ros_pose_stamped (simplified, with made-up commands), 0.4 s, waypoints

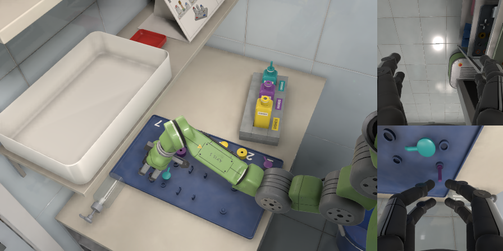R 670 -110 924, 48 13 -87, -26 97 0, 16, tips 18 -16 147, 18 16 147, -18 16 146, -18 -16 146. L 468 360 883, 0 0 -100, 0 -100 0, 126, tips 18 74 147, 18 -74 147, -18 -74 147, -18 74 147. Base. Camera 189 321 1873, 37 -52 -77, -86 -51 -7
right_pose: {position: {x: 0.6697, y: -0.1102, z: 0.9238}, orientation: {x: -0.124, y: 0.958, z: 0.034, w: 0.255}}
right_gripper: {position: 0.0158}
right_thumb: {thumb_x: 0.0183, thumb_y: -0.0158, thumb_z: 0.1469}
right_index: {index_x: 0.0184, index_y: 0.0160, index_z: 0.1465}
right_middle: {middle_x: -0.0184, middle_y: 0.0155, middle_z: 0.1464}
right_ring: {ring_x: -0.0184, ring_y: -0.0155, ring_z: 0.1465}
left_pose: {position: {x: 0.4677, y: 0.3604, z: 0.8830}, orientation: {x: -1.000, y: 0.000, z: 0.000, w: 0.000}}
left_gripper: {position: 0.1261}
left_thumb: {thumb_x: 0.0184, thumb_y: 0.0740, thumb_z: 0.1466}
left_index: {index_x: 0.0184, index_y: -0.0741, index_z: 0.1465}
left_middle: {middle_x: -0.0184, middle_y: -0.0741, middle_z: 0.1465}
left_ring: {ring_x: -0.0184, ring_y: 0.0741, ring_z: 0.1465}
base: {forward: 0.0000, left: 0.0000, turn_left: 0.000}

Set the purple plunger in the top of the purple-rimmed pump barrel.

right_pose: {position: {x: 0.6849, y: -0.1064, z: 0.8985}, orientation: {x: -0.124, y: 0.958, z: 0.034, w: 0.255}}
right_gripper: {position: 0.0159}
right_thumb: {thumb_x: 0.0183, thumb_y: -0.0159, thumb_z: 0.1469}
right_index: {index_x: 0.0184, index_y: 0.0163, index_z: 0.1470}
right_middle: {middle_x: -0.0184, middle_y: 0.0158, middle_z: 0.1470}
right_ring: {ring_x: -0.0184, ring_y: -0.0158, ring_z: 0.1470}
left_pose: {position: {x: 0.4678, y: 0.3605, z: 0.8829}, orientation: {x: -1.000, y: 0.000, z: 0.000, w: 0.000}}
base: {forward: 0.0000, left: 0.0001, turn_left: 0.000}
